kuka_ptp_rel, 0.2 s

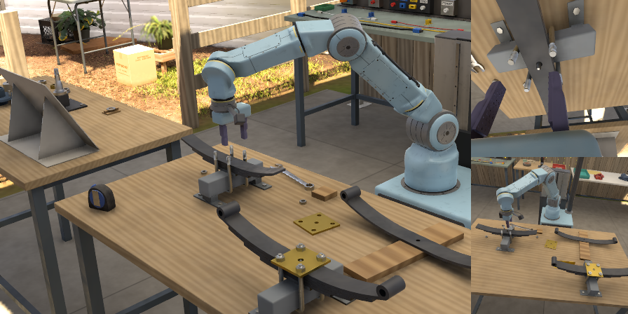R joints 14 38 -28 74 -7 86 23, 571 -291 165, 0 0 -100, 100 0 0, 56. Torso joints 475. Camera 1645 1115 824, -57 -73 -37, -77 64 -7

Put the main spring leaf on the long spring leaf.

PTP_REL {A1 -5.01, A2 -3.52, A3 -0.65, A4 6.44, A5 0.61, A6 -3.68, A7 4.77}
